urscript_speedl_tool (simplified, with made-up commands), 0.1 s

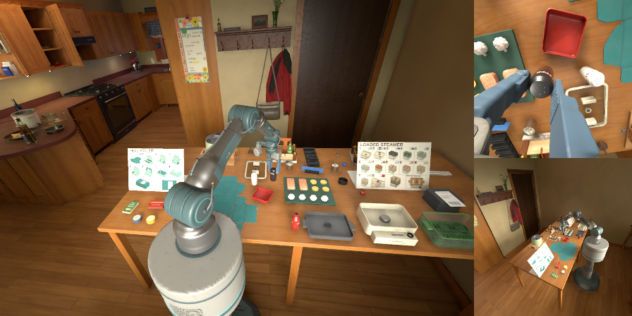R 165 795 1064, -1 100 0, -81 0 59, 40. Base. Camera 1730, -4 55 84, 100 7 0

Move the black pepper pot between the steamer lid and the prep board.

speedl(in_tool([-0.088, 0.045, 0.113, 0.00, 0.00, 0.00]), a=5)
rq_move(169)
set_base([0.000, 0.000, 0.00])
